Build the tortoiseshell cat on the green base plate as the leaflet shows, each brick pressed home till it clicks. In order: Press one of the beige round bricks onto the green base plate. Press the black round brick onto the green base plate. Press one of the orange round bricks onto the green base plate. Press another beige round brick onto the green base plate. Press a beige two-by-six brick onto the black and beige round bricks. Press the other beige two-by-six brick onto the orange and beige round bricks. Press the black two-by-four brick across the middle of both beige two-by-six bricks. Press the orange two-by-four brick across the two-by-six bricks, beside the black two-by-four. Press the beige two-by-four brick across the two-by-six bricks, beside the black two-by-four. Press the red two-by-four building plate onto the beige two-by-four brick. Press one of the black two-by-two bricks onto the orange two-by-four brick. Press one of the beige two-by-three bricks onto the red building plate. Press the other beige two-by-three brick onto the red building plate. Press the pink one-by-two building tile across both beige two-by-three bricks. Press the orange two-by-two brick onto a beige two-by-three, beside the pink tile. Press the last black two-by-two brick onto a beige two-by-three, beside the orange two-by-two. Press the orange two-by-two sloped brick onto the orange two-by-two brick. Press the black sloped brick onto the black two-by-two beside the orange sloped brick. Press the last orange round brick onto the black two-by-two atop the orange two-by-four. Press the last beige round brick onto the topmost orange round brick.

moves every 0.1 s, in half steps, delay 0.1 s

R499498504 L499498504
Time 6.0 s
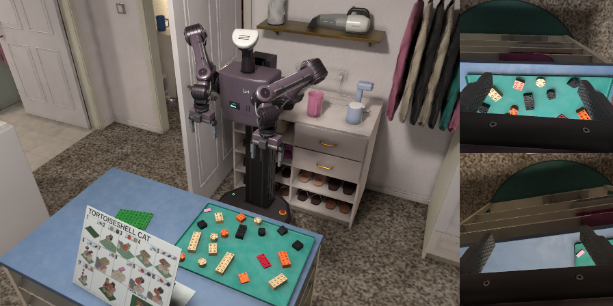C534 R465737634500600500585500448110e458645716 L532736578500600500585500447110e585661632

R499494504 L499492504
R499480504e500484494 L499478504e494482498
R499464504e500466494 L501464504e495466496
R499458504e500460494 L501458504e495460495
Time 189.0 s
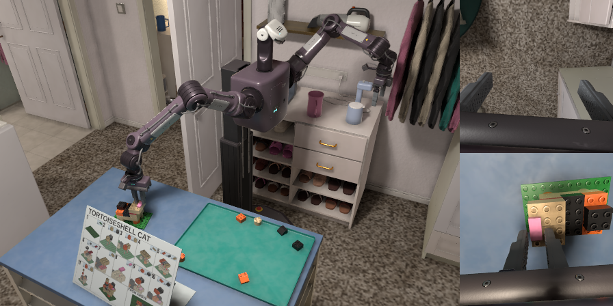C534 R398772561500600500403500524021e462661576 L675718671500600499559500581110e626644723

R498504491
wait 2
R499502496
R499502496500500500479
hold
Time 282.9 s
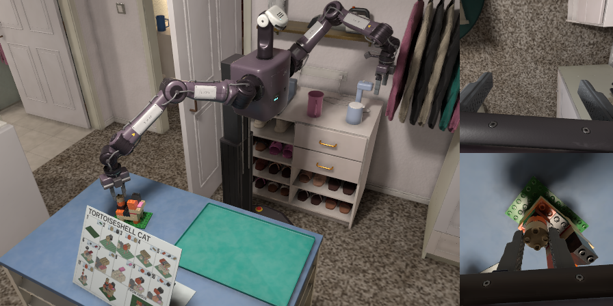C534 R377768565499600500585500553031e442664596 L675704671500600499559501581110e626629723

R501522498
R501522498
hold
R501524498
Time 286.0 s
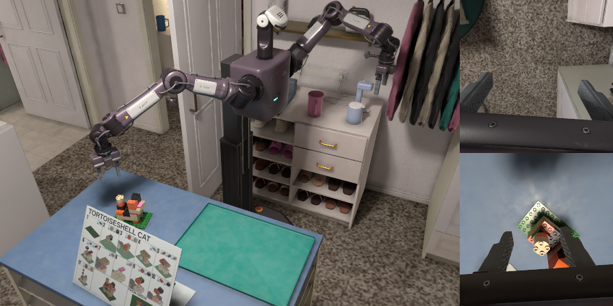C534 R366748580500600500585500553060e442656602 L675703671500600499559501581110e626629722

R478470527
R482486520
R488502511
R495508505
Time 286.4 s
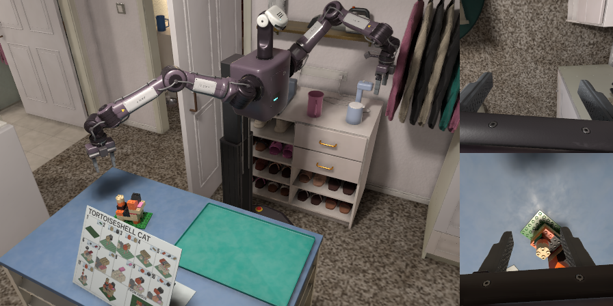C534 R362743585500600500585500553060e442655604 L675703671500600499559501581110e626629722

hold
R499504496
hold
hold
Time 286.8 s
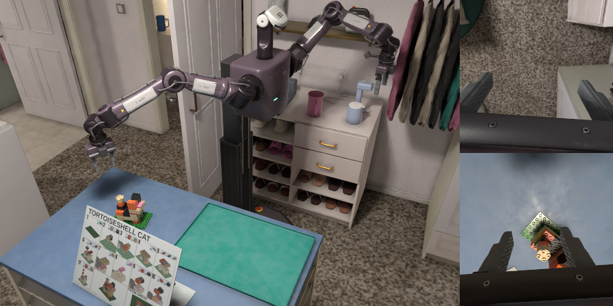C534 R362744585500600500585500553060e442656604 L675703671500600499559501581110e626629722

hold
hold
hold
hold
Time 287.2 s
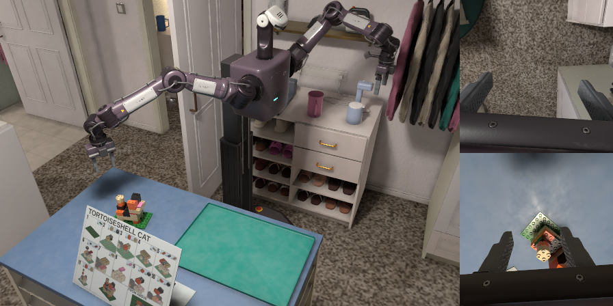C534 R362744585500600500585500553060e442656604 L675703671500600500559501581110e626629722

hold
hold
hold
hold
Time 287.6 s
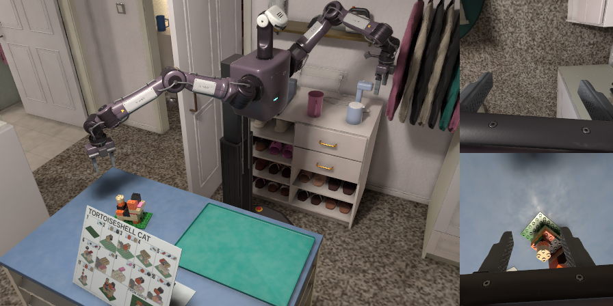C534 R362744585500600500585500553060e442656604 L675703671500600499559501581110e626629722

done
